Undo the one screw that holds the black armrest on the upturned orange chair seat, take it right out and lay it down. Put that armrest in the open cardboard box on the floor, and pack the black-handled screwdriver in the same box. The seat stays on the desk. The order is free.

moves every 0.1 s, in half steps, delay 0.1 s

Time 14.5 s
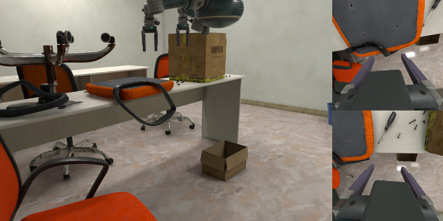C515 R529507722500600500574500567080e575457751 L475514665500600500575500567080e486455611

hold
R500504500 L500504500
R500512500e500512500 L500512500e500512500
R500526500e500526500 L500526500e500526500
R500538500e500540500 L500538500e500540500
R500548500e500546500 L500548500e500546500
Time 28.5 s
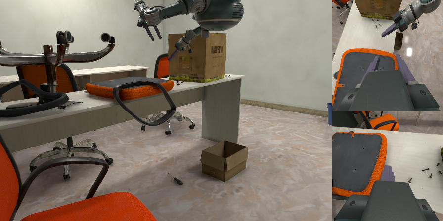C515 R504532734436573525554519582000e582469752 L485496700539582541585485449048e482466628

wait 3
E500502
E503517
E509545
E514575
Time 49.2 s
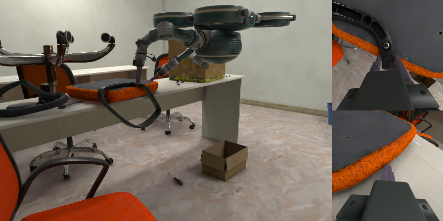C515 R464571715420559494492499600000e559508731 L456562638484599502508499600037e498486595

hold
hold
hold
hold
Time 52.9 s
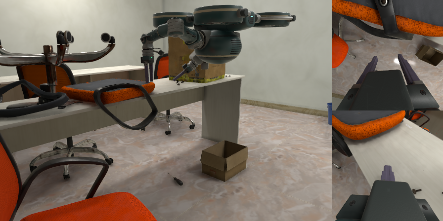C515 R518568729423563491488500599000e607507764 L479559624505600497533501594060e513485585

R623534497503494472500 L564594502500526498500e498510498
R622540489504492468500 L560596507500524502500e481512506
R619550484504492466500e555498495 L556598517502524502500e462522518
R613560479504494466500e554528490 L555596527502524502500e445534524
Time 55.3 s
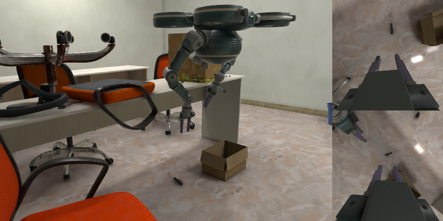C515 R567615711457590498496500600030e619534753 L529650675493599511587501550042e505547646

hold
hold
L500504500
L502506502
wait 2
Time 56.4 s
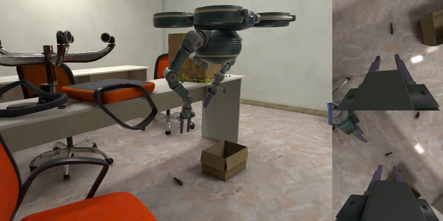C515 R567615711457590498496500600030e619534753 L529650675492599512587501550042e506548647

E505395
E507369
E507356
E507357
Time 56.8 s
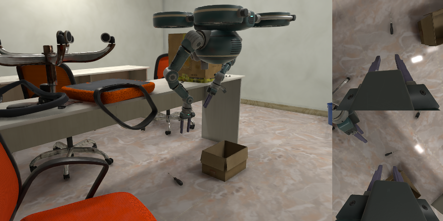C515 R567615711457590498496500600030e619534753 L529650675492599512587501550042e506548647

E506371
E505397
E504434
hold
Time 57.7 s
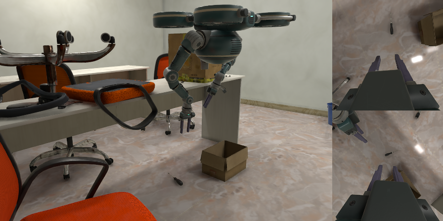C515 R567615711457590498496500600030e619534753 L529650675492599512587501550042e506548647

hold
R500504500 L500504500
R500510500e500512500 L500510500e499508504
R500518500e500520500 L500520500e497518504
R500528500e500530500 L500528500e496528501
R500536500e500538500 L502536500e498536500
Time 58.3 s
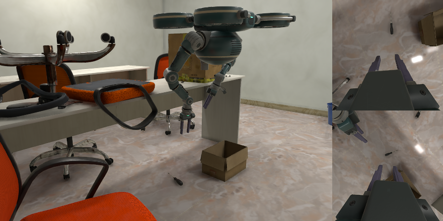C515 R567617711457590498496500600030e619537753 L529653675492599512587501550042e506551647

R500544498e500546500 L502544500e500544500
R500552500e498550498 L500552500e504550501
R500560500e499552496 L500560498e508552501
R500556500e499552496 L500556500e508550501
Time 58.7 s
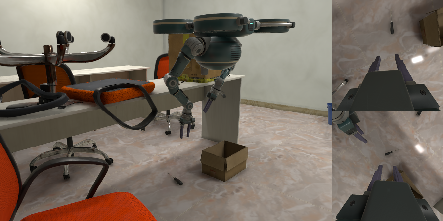C515 R567627711457590498496500600030e619547752 L529662675492599511587501550042e507561647

R500548500e500548498 L500550500e502548500
R500544500e500546500 L500544500e498546500
R500546502e500546500 L500546500e498546500
R500546502e500546500 L500546500e500546500
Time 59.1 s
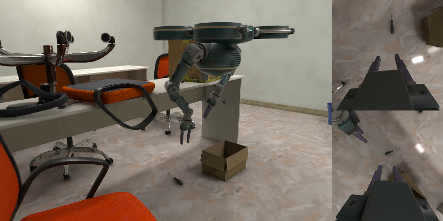C515 R567637711457590498496500600030e619556752 L529673675493599512587501550042e507570648

R500544500e500546500 L500544500e498544498
R500544500e500546500 L500544500e498544498
R500544500e500546500 L500544500e498544500
R500546500e498546500 L500546500e500546500
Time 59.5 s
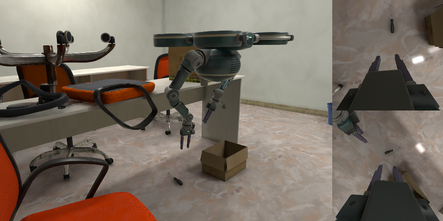C515 R567646711457590498496500600030e619565752 L529682675493599512587501550042e507579647

R500546500e498546500 L500546500e498544500
R500548500e498548500 L498548500e500546500
R500544500e500546500 L500544500e498544500
R500546500e500546500 L500546500e500546500
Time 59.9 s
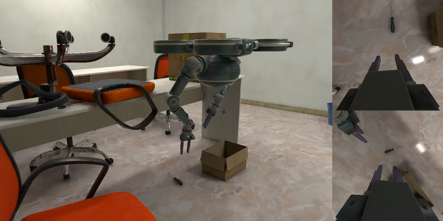C515 R567656711457590498496500600030e619575752 L529691675492599511587501550042e507588647

R500546500e500548500 L500548500e500546500
R500548500e500548498 L500550500e500548500
R500546500e500548500 L500546500e500546500
R500546500e500546500 L500546500e498546498
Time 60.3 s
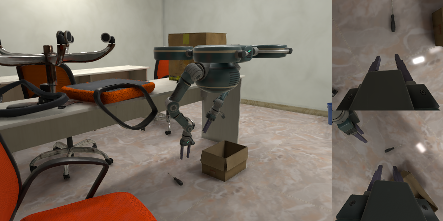C515 R567665711457590498496500600030e619584752 L529701675492599512587501550042e507598648

R500546500e500546500 L500544500e498546498
R500546500e500546500 L500546500e500546500
R500546500e500546500 L500546500e500546500
R500546500e500546500 L500546500e500546500
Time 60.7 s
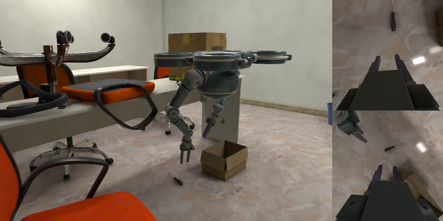C515 R567674711457590498496500600030e619593752 L529710675492599511587501550042e507607647

R500544500e500546500 L500544500e498544500
R500546500e500546500 L500546500e500546500
R500544500e500546500 L500544500e498544500
R500538500e500542502 L500538500e494542499
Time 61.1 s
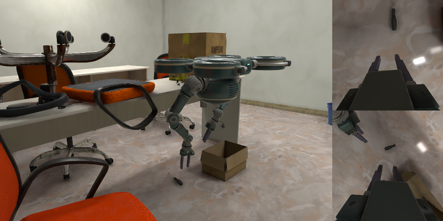C515 R567683711457590498496500600030e619602752 L529719675492599512587501550042e507616647

R500528500e501536504 L500528500e490536498
R500520500e502524502 L498520500e492524499
R500510500 L500510500e498510500
hold
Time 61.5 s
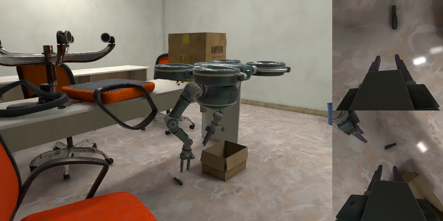C515 R567688711457590498496500600030e619608753 L529724675492599512587501550042e505621647

hold
L498506522506500499504
L494510546512500500500
L491512576520500499500
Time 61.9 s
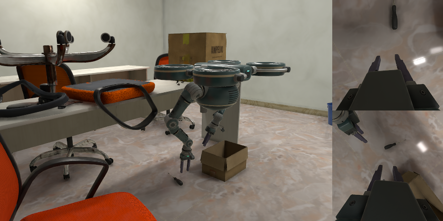C515 R567689711457590498496500600030e619607753 L529725678493599514586499550042e507622648

L488514593526500500500
L487516599528500501500
L488516593526500500500
L491518574520500499500
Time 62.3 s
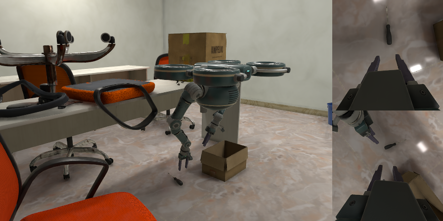C515 R567689711457590498496500600030e619608753 L526728695492595530586491549046e514625653

L493522552514500500500
L495528532
L497526516
hold
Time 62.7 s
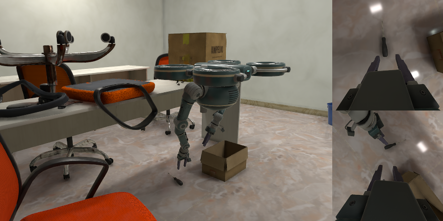C515 R567689711457590498496500600030e619608753 L525732705493592538587487548046e528627659

hold
L494500499
hold
hold
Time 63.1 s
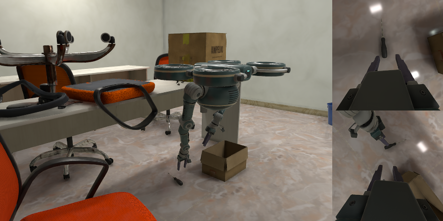C515 R567689711457590498496500600030e619607753 L525733706492592538586487549046e531627660

hold
hold
R500502500 L498502500e498502502
R500512500e500512500 L498510500e498510502
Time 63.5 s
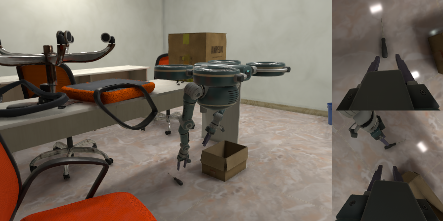C515 R567689711457590498496500600030e619608753 L525733706492592538586487549046e530627661

R500528500e498528500 L500526500e500526500
R500544500e498542498 L502544500e527540507
R500552500e498550498 L500556498e525548506
R500554500e500552498 L502558500e513550504
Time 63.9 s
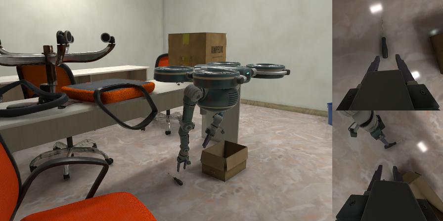C515 R567695711457590498496500600030e619615753 L525739705492592538586487549046e534634662

R500548500e500550500 L500552500e500548500
R498534500e502540502 L498540502e473542493
Le473522493
hold
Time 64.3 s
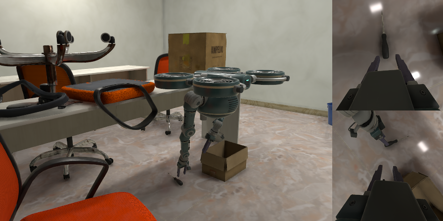C515 R567703711457590498496500600030e619623753 L525748706492592538587487548046e530642661

hold
hold
hold
hold
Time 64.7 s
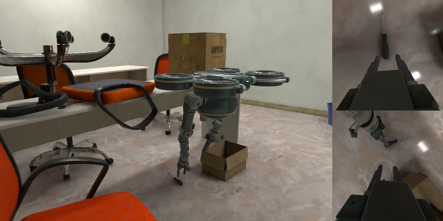C515 R567703711457590498496500600030e619622753 L525748706492592538586487549046e530642661

R500502500 L500500500
hold
R500504500 L502502500e500502500
L500504500e500504500
R500504500 L500506500e500506500
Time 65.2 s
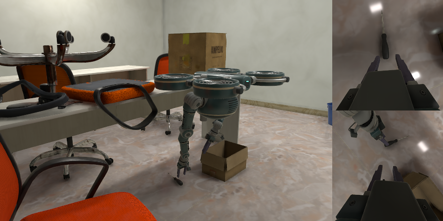C515 R567704711457590498496500600030e619623753 L525749706492592538586487549046e530642661

R500504500 L500506500e500506500
R500506500 L500506500e500506500
R500508500 L500506500e500506500
R500508500 L500508500e500508500
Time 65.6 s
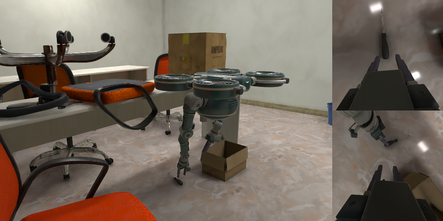C515 R567705711457590498496500600030e619624753 L525750705492592538586487549046e530643661

R500510500 L500508500e500510500
R500510500 L500510500e500510500
R500510500 L500510500e500510500
R500510500 L500510500e500510500
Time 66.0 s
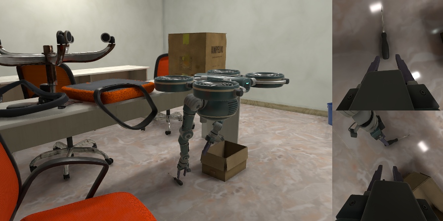C515 R567707711457590498496500600030e619626753 L525752705492592538587487549046e530645661

R500510500 L500510500e500510500
R500512500 L500512500e500512500
R500512500 L500512500e500512500
R500510500 L500512500e500512500
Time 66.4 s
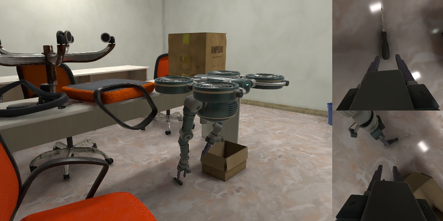C515 R567709711457590498496500600030e619628753 L525754705492592538587487549046e530648661

R500510500 L500510500e500510500
R500510500 L500510500e500510500
R500512500 L500510500e500510500
R500510500 L498512500e500512500
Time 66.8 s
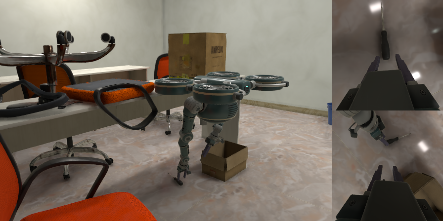C515 R567711711457590498496500600030e619630753 L525756705492592538586487549046e530650661

R500510500 L498510500e500510500
R500510500 L500510500e500510500
R500510500 L500508500e500508500
R500508500 L500508500e500508500
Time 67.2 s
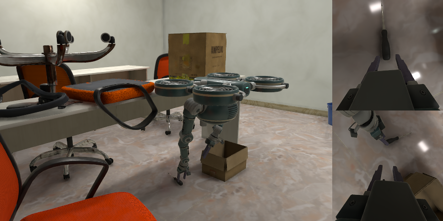C515 R567713711457590498496500600030e619632753 L525758705492592538586487549046e530652661

R500506500 L500506500e500506500
R500506500 L500506500e500506500
R500506500 L500506500e500506500
Le500506500
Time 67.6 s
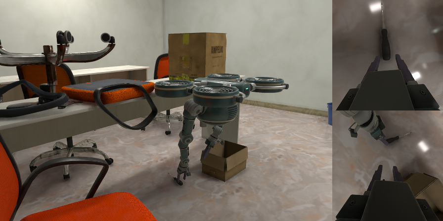C515 R567715711457590498496500600030e619633753 L525759705492592538586487549046e530653661

R498502500 L500504500e500504500
R498502500 L498502500e500502500
hold
hold
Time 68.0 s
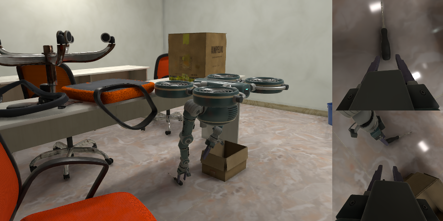C515 R567715711457590498496500600030e619634753 L525760706492592538586487549046e530653661

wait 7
Le500502500
R498502500 L498502500e500502500
hold
hold
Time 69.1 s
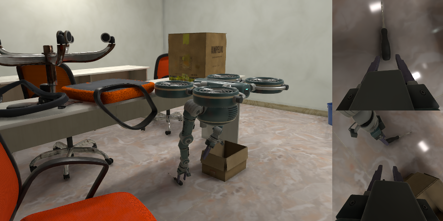C515 R567715711457590498496500600030e619634753 L525760705492592538586487549046e530654661

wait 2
L500502500e500502500
R500504502 L500504500e500504500
Le500504500
R498504500 L498502502e500504500
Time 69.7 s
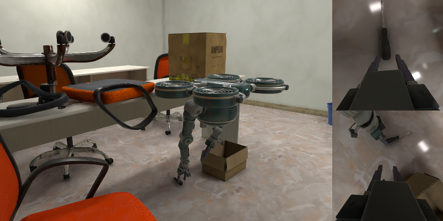C515 R567716711457590498496500600030e619635753 L525760705492592538586487549046e530654661

Le500502500
hold
R498500502
hold
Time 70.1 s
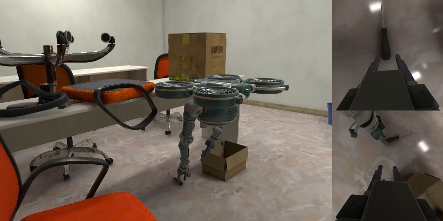C515 R567716711457590498496500600030e619635753 L525761705492592538586487549046e530654661

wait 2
R498502500 L496502499e500502500
R498504500 L498504500e500504500
R498504500 L498504502e500506500
L498504502e500504500
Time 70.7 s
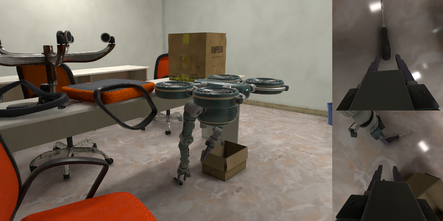C515 R567717711457590498496500600030e619635753 L525761705492592538586487549046e530655660

Le500502500
hold
L496498501
hold
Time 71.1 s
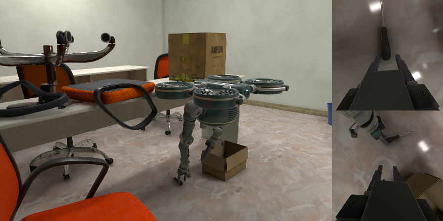C515 R567717711457590498496500600030e619636753 L525762705492592538586487549046e530655660

hold
hold
R496502501 L496500501
R496504501 L496502501e506502503
R496504499 L496504499e504504501
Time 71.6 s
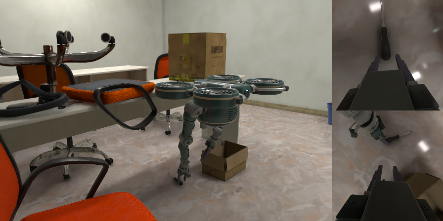C515 R567717711457590498496500600030e619636753 L525762706492592538586487549046e530655661

R496504499 L496504499e500504500
Le500504500
R496500499 L496500499e500500500
hold
